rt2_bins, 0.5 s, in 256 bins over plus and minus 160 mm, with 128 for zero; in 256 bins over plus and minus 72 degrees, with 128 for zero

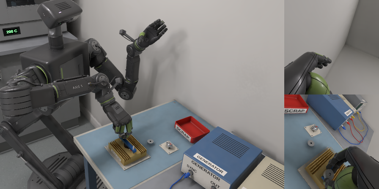R 457 -158 71, -1 0 -100, 99 -14 -1, 18, tips 16 30 124, 24 63 125, 6 63 125, -10 40 61, -20 39 56. L 418 144 393, 44 -83 33, -48 -53 -70, 96, tips 15 12 123, 21 -106 124, 4 -106 125, -13 -107 122, -28 -104 102. Base. Camera 861 -874 756, -35 78 -52, 90 44 5

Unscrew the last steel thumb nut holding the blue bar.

0 129 128 128 127 128 213 247 127 119 132 129 132 130 128 133 130 128 129 125 128 128 127 128 128 128 128 128 128 0 128 128 128 128 128 128 128 128 128 128 128 128 128 128 128 128 128 128
